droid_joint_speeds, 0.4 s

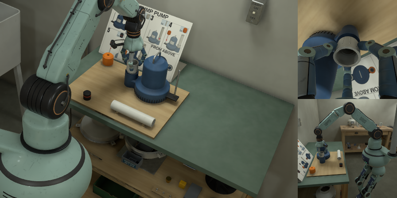R joints 13 39 85 -4 50 -17, 542 -142 125, -2 -7 -100, 99 11 -3, 47, tips 0 -32 147, 28 16 146, -27 16 147. Torso joints 291. Base. Camera -870 -449 1157, 75 11 -65, 24 -96 11

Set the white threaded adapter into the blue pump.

[-0.18, 0.02, -0.01, -0.54, 0.07, 1.28, 0.77, 0.000, 0.000, 0.000, 0.003, 0.001, 0.002, 0.000, 0.000, 0.000, 0.000, 0.000, 0.000, 0.000]
